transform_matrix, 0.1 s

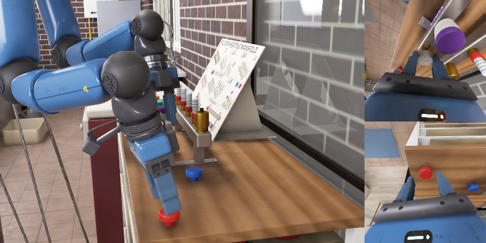R 335 -446 953, 25 4 -97, -17 99 0, 57. L 371 -179 1018, 9 -25 -96, 93 36 -1, 38. Base. Camera 245 -1114 1261, 17 95 -25, 98 -19 -2
right matrix: -0.953 -0.170 0.251 0.335 -0.164 0.985 0.044 -0.446 -0.255 0.001 -0.967 0.953; gripper: 0.057
left matrix: -0.344 0.935 0.089 0.371 0.901 0.355 -0.248 -0.179 -0.264 -0.005 -0.965 1.018; gripper: 0.038
base: 0.000 0.000 0.000

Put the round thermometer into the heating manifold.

left matrix: -0.344 0.935 0.089 0.371 0.901 0.355 -0.248 -0.177 -0.263 -0.005 -0.965 1.008; gripper: 0.028
